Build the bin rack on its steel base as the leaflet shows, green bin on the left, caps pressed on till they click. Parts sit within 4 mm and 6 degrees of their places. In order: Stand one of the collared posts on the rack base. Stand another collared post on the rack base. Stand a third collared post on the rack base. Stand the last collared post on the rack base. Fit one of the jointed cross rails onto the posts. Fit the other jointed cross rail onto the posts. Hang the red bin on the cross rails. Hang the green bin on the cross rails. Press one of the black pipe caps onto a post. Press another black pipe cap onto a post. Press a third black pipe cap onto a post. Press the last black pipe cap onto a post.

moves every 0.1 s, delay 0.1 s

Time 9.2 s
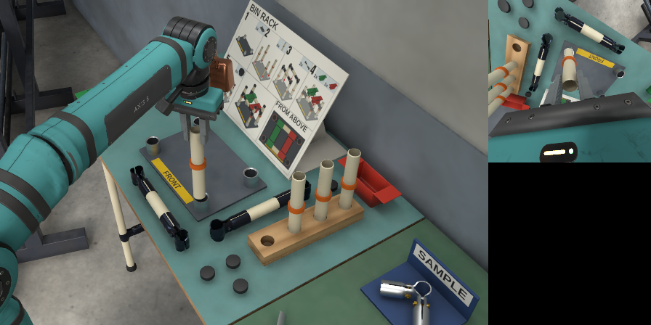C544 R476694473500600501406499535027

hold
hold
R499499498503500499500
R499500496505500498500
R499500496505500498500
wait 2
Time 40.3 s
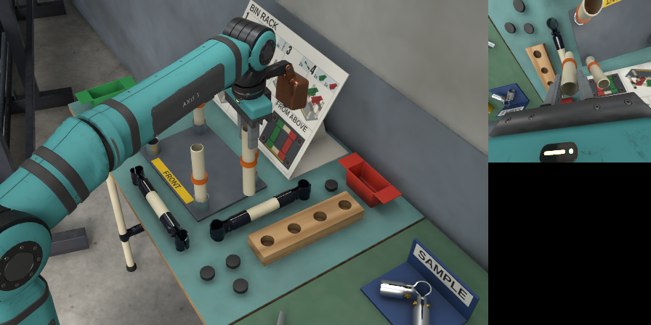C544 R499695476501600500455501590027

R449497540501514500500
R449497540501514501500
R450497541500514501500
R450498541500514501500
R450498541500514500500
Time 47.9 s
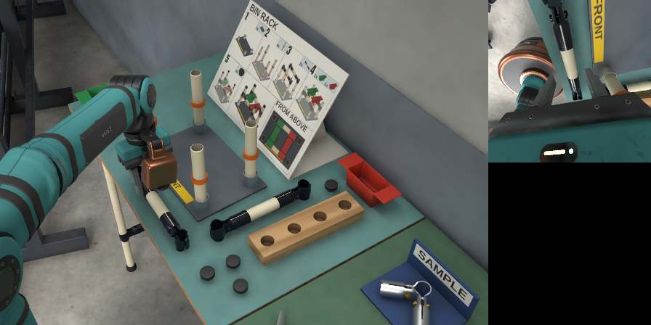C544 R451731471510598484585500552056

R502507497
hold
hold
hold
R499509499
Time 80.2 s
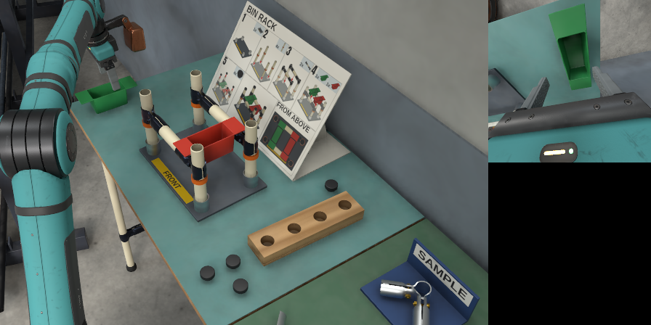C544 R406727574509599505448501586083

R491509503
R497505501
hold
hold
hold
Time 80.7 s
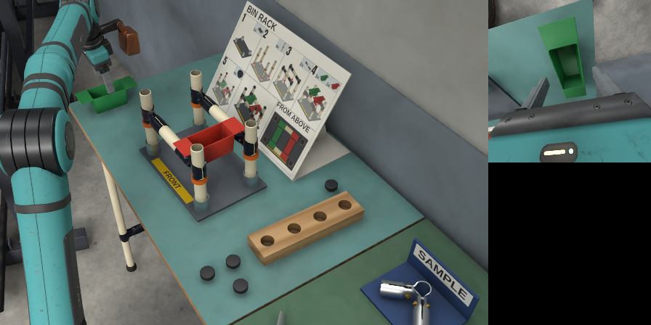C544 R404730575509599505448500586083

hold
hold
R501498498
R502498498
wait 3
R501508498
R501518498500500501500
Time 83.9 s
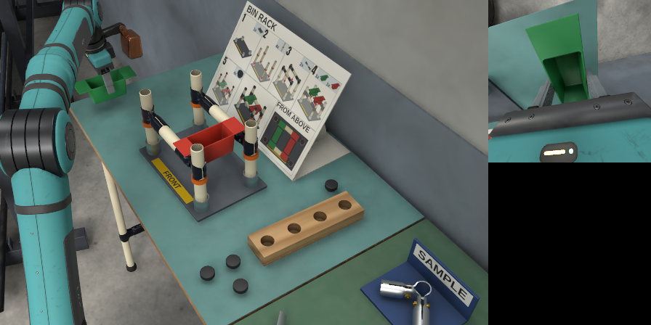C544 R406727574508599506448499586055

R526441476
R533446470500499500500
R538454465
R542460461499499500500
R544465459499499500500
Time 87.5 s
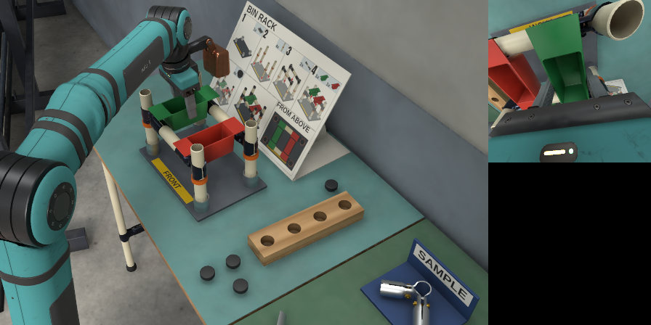C544 R466713520509600505444501583055

R500512499
R500507499
R500503499
R500501499
R500500499501500500513
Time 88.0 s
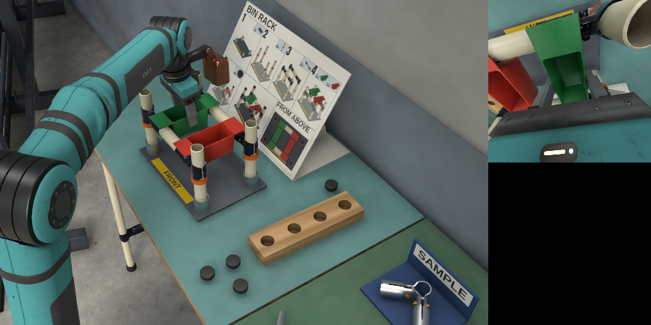C544 R466717520509600505443501582055

hold
hold
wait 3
R500488499
R500478499
R501469497
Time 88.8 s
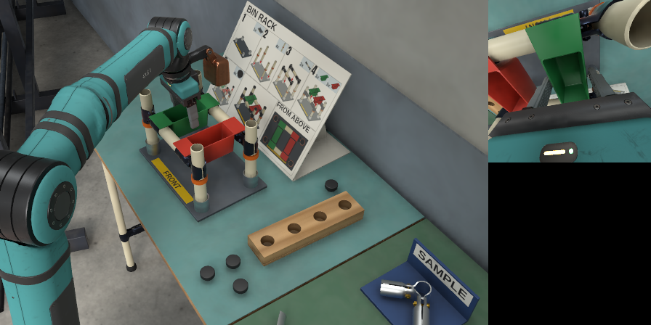C544 R466715520509599505443500582068

R505469493
R514474482
R524483469499498501500
R533490458499496501500
R538496452499494501491
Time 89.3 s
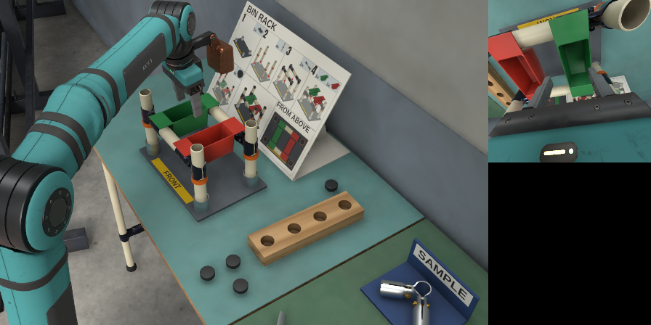C544 R472705513508600505442500582068

R541498450499492501500
R541499449498491501500
R540499448498490502500
R537499447498490502500
R530498443498490501500
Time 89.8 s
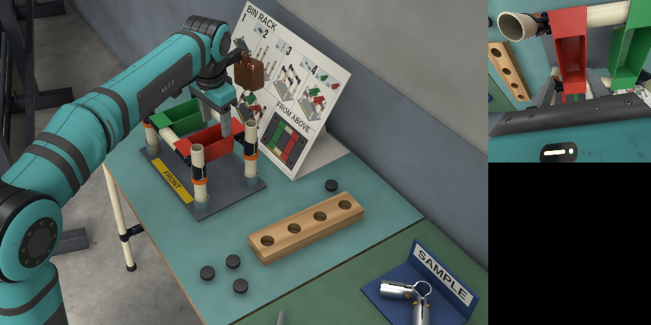C544 R489705491505600504432500574059

R521499439498490501500
R510499436498490501500
R502499435498490501500
R498498434498490501500
R496498434498490501500
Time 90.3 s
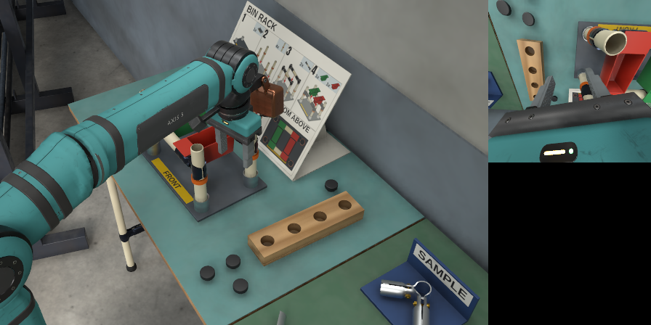C544 R496704464502600502422500562059

R496499435498491501500
R496502437498492501500
R497511446498495501500
R497522457499497501500
R498538473
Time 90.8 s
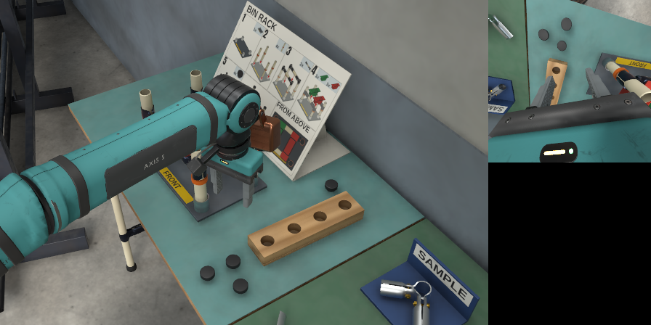C544 R495707438500600500415500553059

R499549485
R500555494
R500554497
R499545498
R499534499
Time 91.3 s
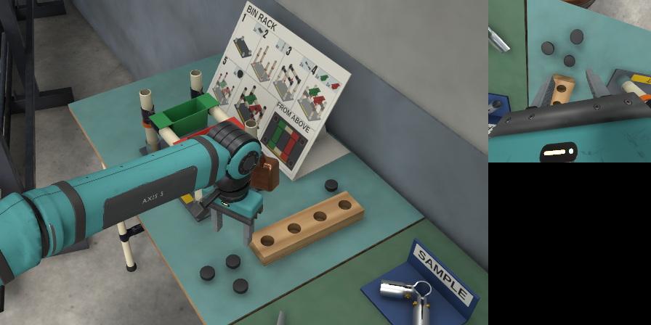C544 R495728433499600500415500552059

R499523499
R499515500
hold
hold
hold
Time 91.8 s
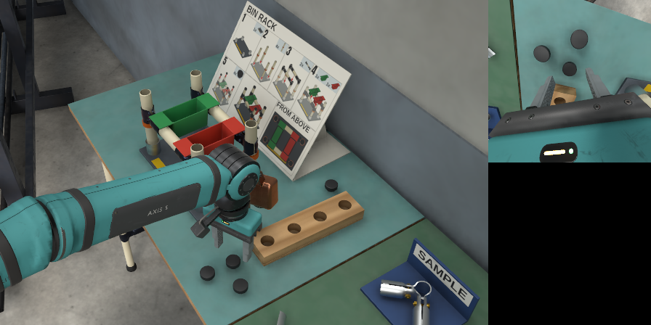C544 R495737433500600500415500552059

hold
R499508499500499500500
R499517499
R499523499
R499523499
R499517499500500499500
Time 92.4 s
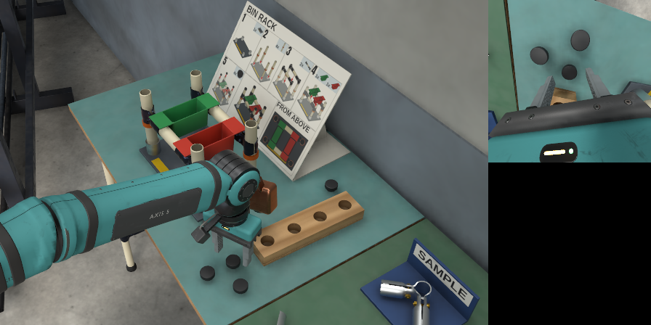C544 R495743432500600500414500552059

R499512499
hold
R500502500
hold
R500499500500500500460
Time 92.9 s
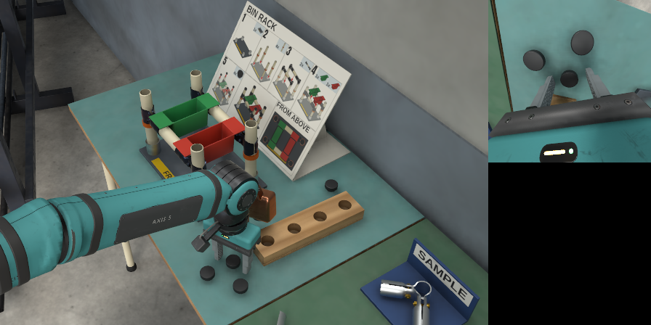C544 R495748432500600499414501552059

R499499499500500500460
R499499499501500500460
R499499499501500500469
hold
hold
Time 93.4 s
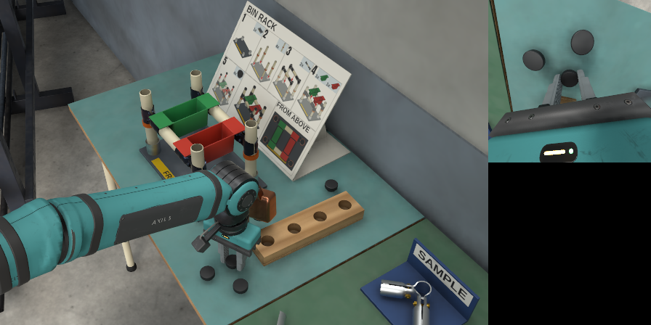C544 R495748432500600500414500552030

R499488500
R499475500
R498458502
R497446505
R495438511
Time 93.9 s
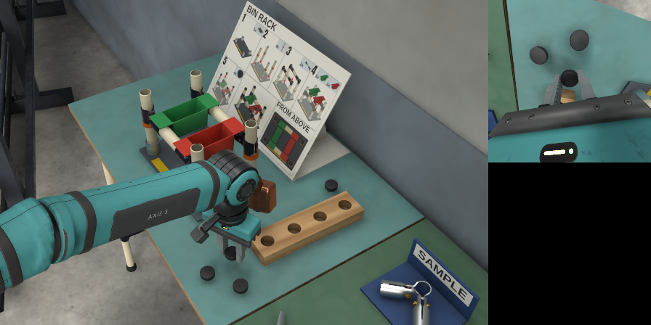C544 R494736433500600500414500552030

R492436516
R489438522
R486441528
R483446535
R480450540
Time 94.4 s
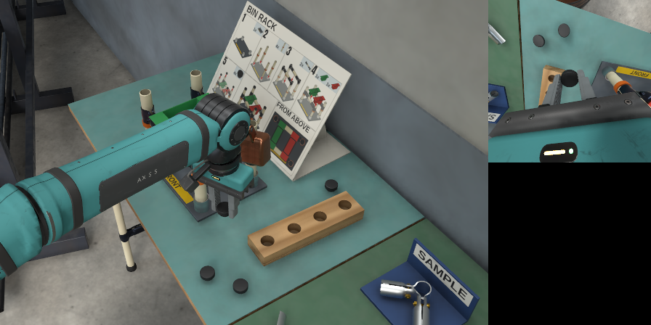C544 R490709444501600500414501552030

R478455545
R476460549
R476467550500500501500
R477475548
R481488539
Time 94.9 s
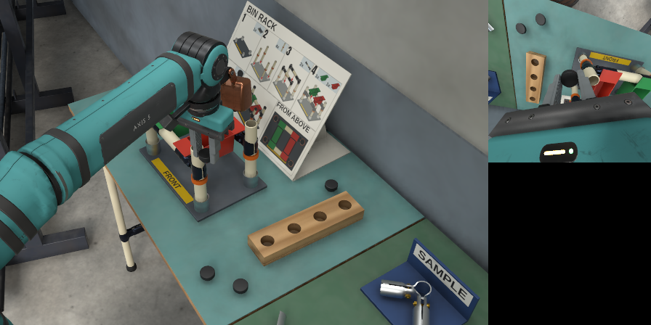C544 R480693465500600500414500552030

R485500529
R491507517
R495509508
R498507502500500500500
hold
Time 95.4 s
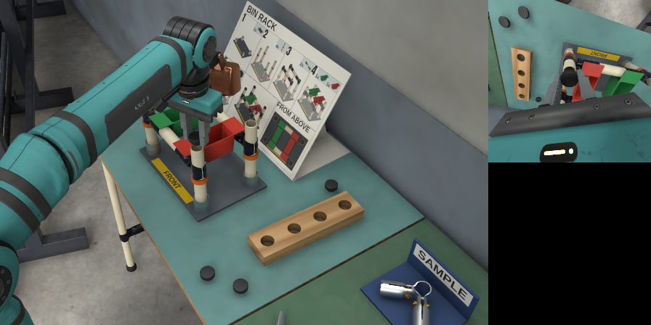C544 R476695473500600500414500552030

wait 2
R500499499
R500501499
R500504499
R500506499500500501500
R500506499
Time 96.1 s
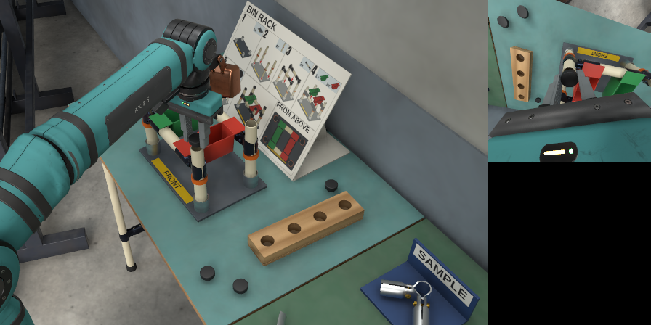C544 R476696473500600500414500551030

R500506499
R499506499
R499506499
R499506499
R500506499
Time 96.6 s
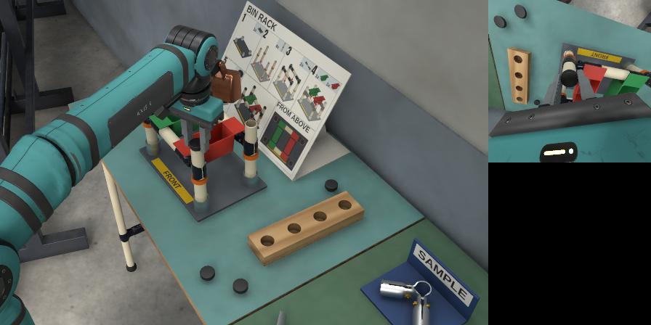C544 R476699473499600500414499551030

R500506499
R500509499
R499510499
R499513499
R499515500
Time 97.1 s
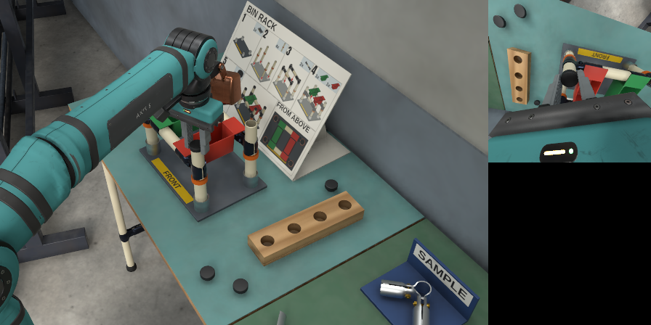C544 R476700472500600500414500551030

hold
R500515500
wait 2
R500507499500500500500
R500501499500500500515
R500499499
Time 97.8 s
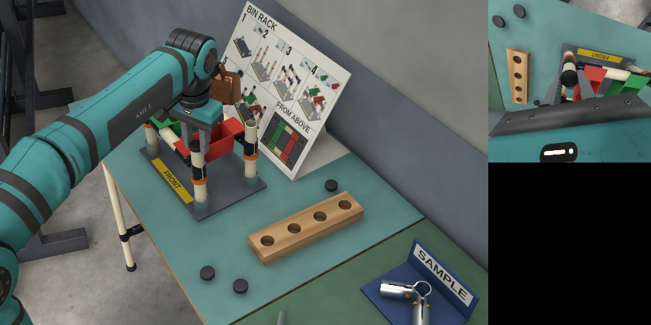C544 R476700473499600500414499551031

hold
hold
R499496498
R499488499
R500479498
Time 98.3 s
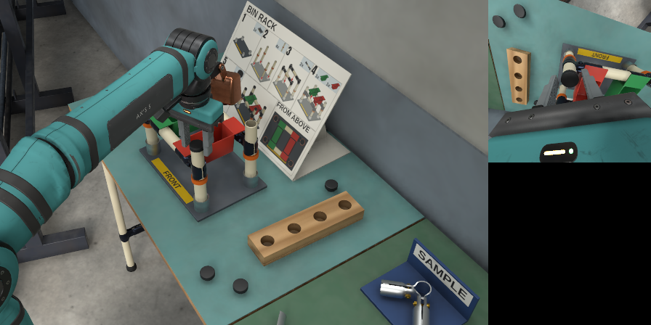C544 R476699472499600500414499551045

R501473491
R502474481500502500515
R503485466500505500500
R504497452500509500500
R506509443500512499500
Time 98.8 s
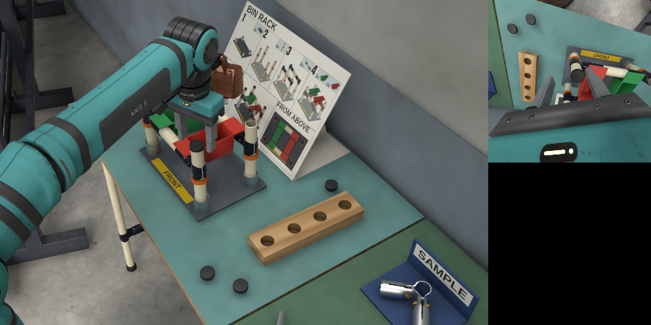C544 R477691463499600500417499556060

R506517440500514499500
R506525441500514499500
R505531444499515500500
R505538449499515500500
R504544455499516500500
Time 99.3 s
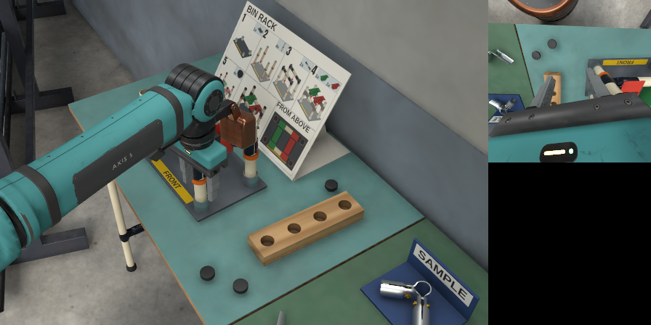C544 R480703438499600501431499573060

R504551463500515499500
R503555471500515499500
R502556480500513499500
R500553486499511500500
R500544492499507500500
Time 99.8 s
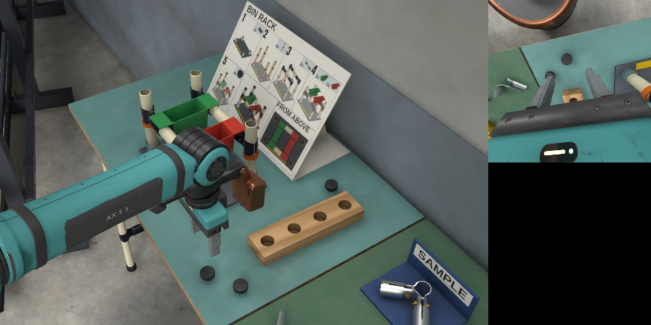C544 R481726426500600500448500586060

R500534496500504500500
R500523498
R499515498
R499507499500500499500
hold
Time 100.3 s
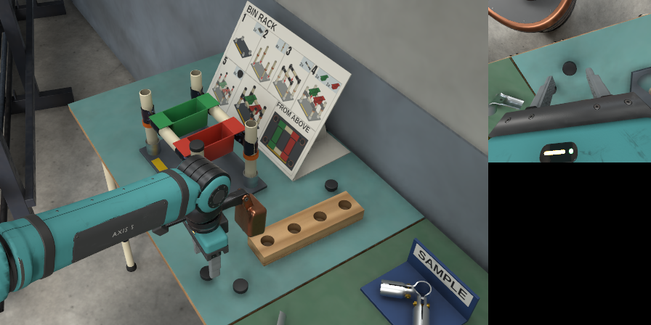C544 R481737425500600500451500587060

hold
hold
R500508499
R500517499
R500522500
R499521500
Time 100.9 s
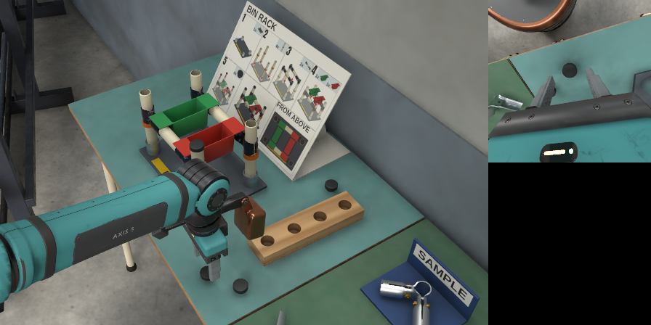C544 R482741425500600500451500587060

R499517499
R499512499
hold
R500502499
hold
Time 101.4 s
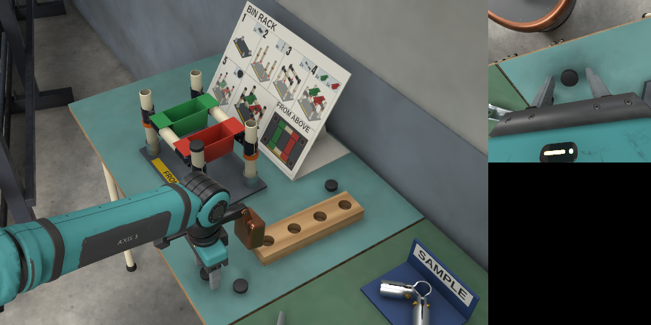C544 R481747425500600500451500587060

R500499499500501500460
R500499500500501500460
R499499500500500500460
R499499499500500500465
R499499499
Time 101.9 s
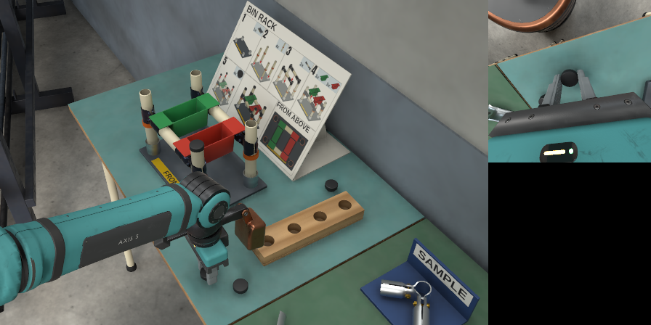C544 R481747425500600500452500588030

hold
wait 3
R500489499
R499476500
R497459502
R494447506
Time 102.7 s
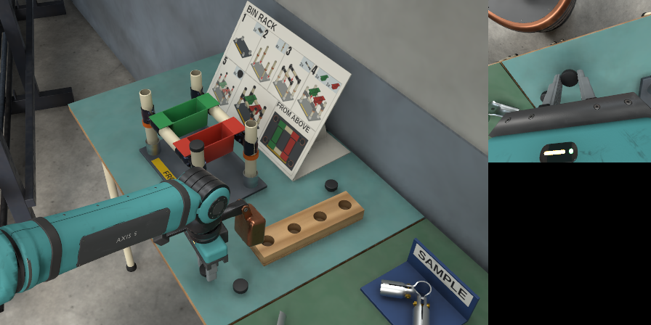C544 R481741425500600500452500588030

R489441512
R484440518
R477445526
R472451532
R466460539
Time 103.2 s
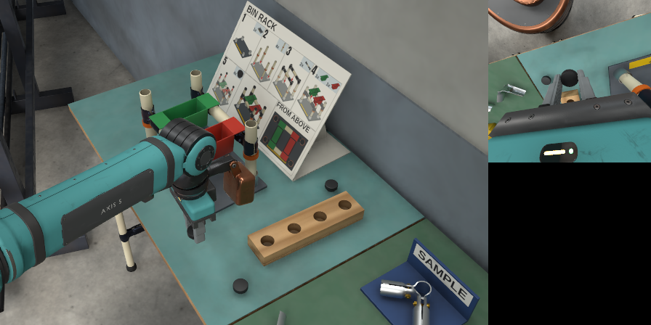C544 R474716434501600500452501588030

R463467543
R461474547
R460479549
R462481552
R465482554
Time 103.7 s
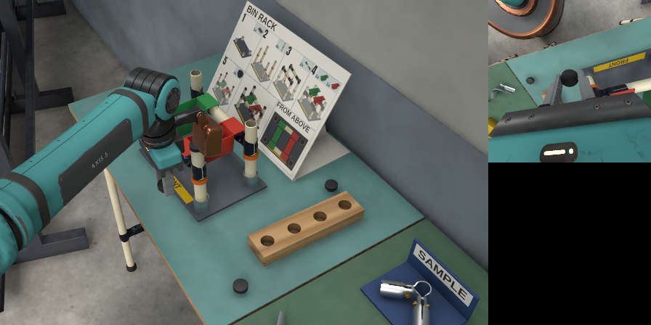C544 R458705455501600500452501588030

R469482557
R473482559
R478482561
R482482562
R487482562
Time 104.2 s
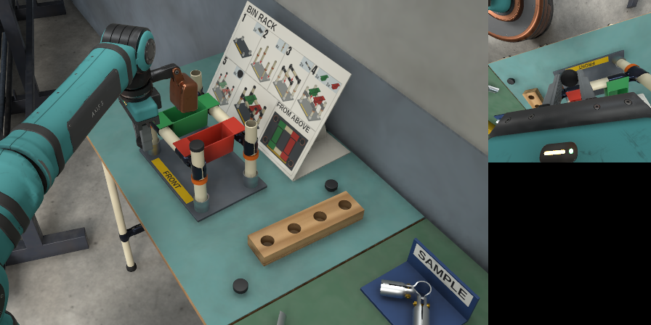C544 R447697481500600500452501588030

R490482563
R493483564
R495486564
R496491561
R497497556
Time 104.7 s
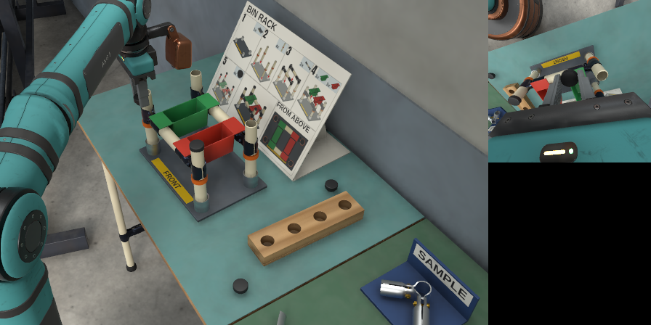C544 R443690509500600500452500588030

R497505544
R498511531
R499513517
R500511507501499500500
R500507502
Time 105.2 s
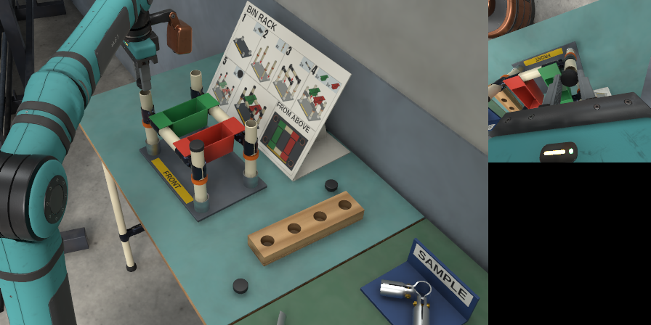C544 R442694522500600500452500588030

hold
hold
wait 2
R500501499
R500504498500500501500
R500506498
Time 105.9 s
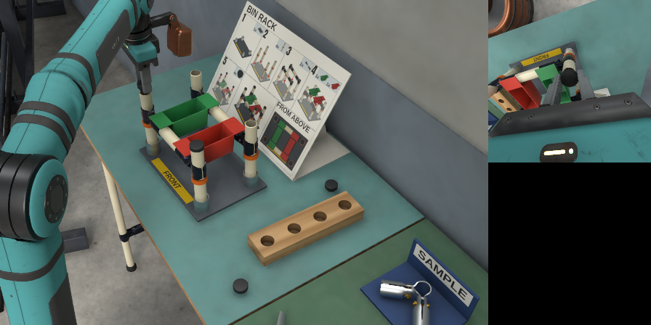C544 R442696522500600500451500587030

R501506499
R501505499
R501506499
R500506499
R500506499
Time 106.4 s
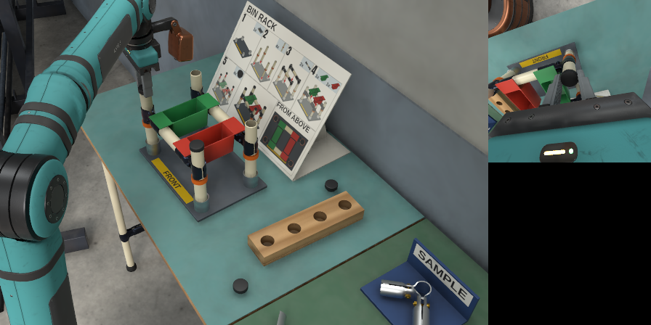C544 R443699522499600500451499587030

R500506499
R500508499
R500510499
R500513499
R500515499
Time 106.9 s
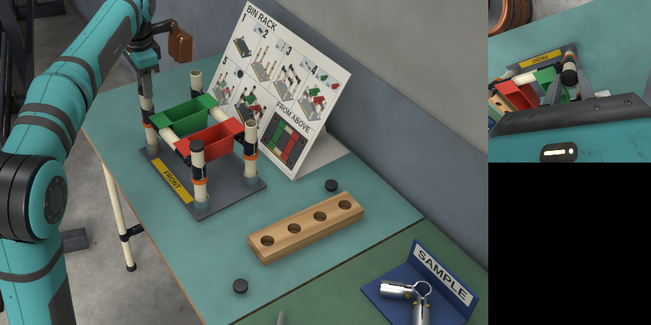C544 R442700522499600501451499587030

R500515500
hold
hold
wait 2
R500506499
R500501499500500500515
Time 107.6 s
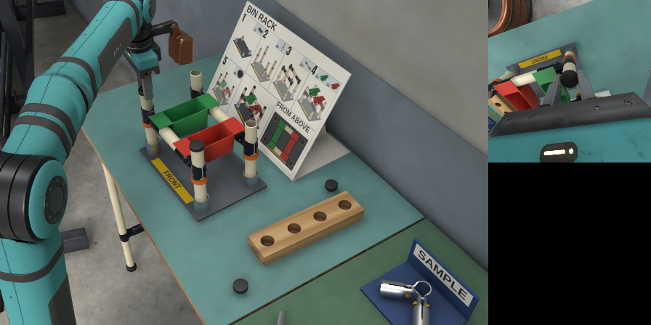C544 R443700522499600501451499587030

R500499499
hold
hold
R500495498
R501488498
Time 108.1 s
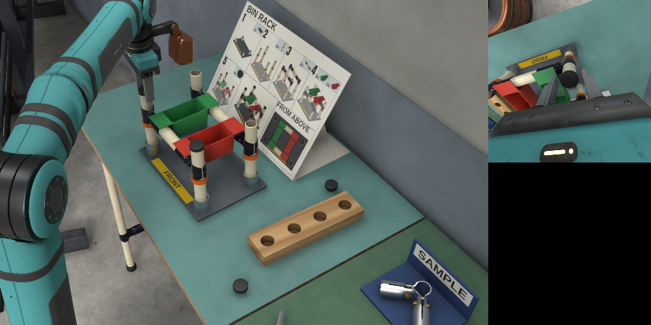C544 R442700522499600501451499587045

R501478497500500500515
R502472488
R505472477
R508480460
R511490446
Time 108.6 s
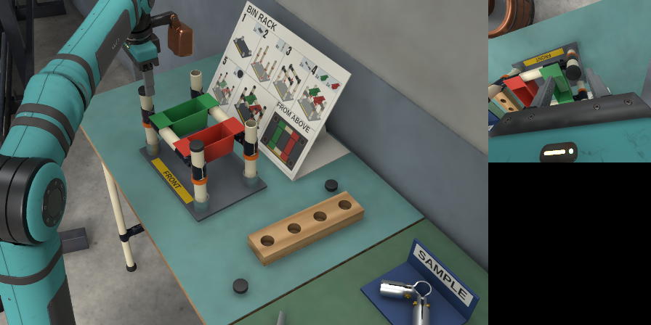C544 R444692518499600501451499587060

R513501437
R513507435
R514512435
R514514435
R517514436
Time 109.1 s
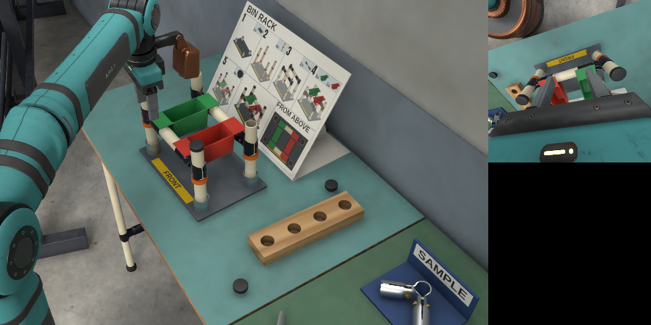C544 R449693491499600501451499587060

R519514437
R523515438
R526515439
R529515441
R532515443
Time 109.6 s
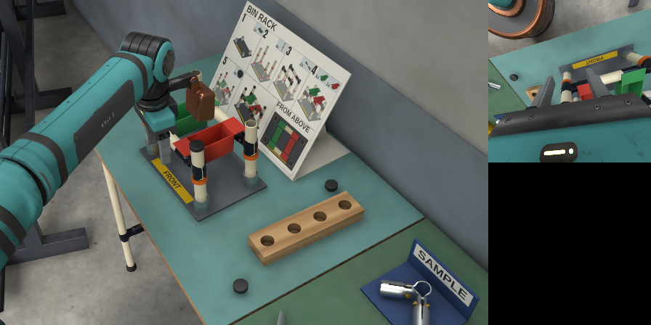C544 R459700464499600501451499587060

R536515446499501499500
R539515448
R542515450
R544516451
R545518452
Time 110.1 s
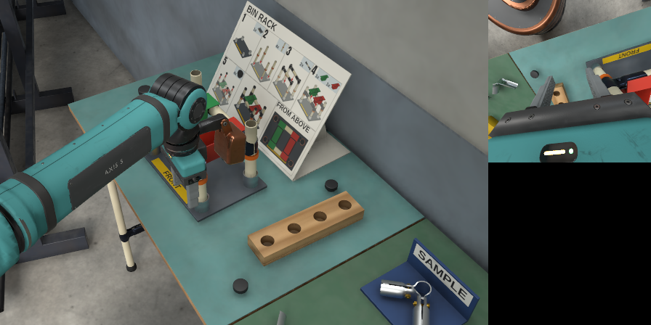C544 R475708441499600501452499588060

R544522454
R542529457
R538536461
R532542468
R524545475
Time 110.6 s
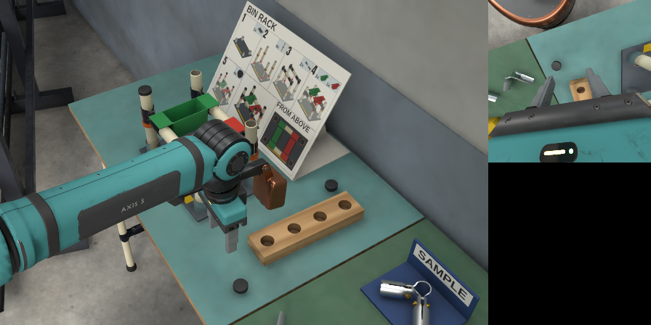C544 R493720422499600501452499588060

R515542484
R509535491
R504525496
R501516498
R500507499
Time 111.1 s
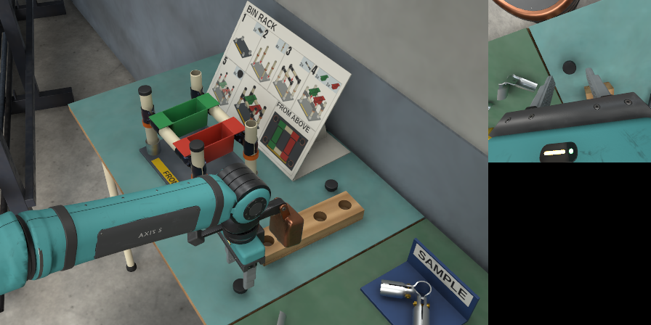C544 R499736417499600500452500588060

hold
hold
hold
R499508500
R499517500
R499523500
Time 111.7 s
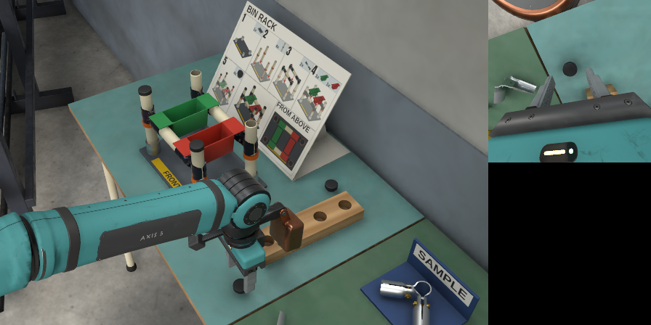C544 R499739417500600500452500588060

R499522500
R499517500
R499512499
R500506499
hold
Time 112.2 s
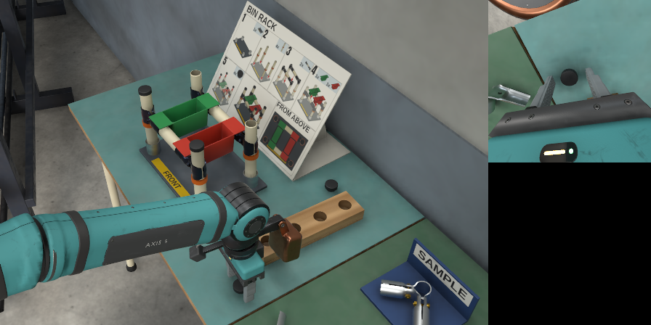C544 R499747417500600500452500588060

hold
R499499500500499500460
R499499500500499500460
R499499499500500500460
R500499499500500499468
